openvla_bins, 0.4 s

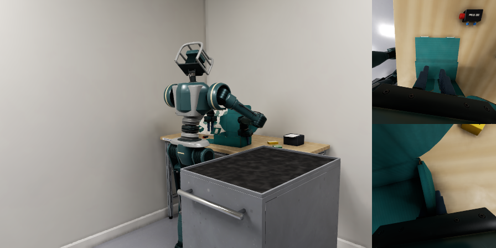R 492 151 2396, 26 88 39, 75 8 -66, 9. L 211 50 2584, 0 99 15, 80 -9 59, 27. Base. Camera 533, -3 -99 -14

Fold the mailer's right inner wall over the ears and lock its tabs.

128 128 128 128 128 128 0 108 137 149 129 222 141 2 128 128 128
